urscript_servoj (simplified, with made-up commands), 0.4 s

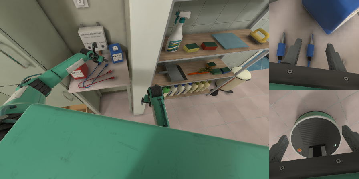R joints 1 -8 -24 109 -7 -113 22, 420 -55 879, 0 0 -100, 0 -100 0, 110. L joints 44 49 -51 74 -117 43 0, 760 418 963, 62 -19 -76, -28 -96 1, 50. Torso joints 799. Base. Camera 123 15 1575, 51 9 -85, 18 -98 0
right: servoj([0.0144, -0.1335, -0.4250, 1.9028, -0.1267, -1.9670, 0.3806])
right: rq_move(0)
left: servoj([0.7748, 0.8601, -0.8902, 1.2958, -2.0367, 0.7508, -0.0022])
left: rq_move(139)
set_torso([0.799])
set_base([0.000, 0.000, 0.0000])

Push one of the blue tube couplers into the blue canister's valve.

left: servoj([0.7710, 0.8425, -0.8936, 1.2608, -2.0387, 0.7302, -0.0196])
set_base([0.000, 0.000, -0.0001])
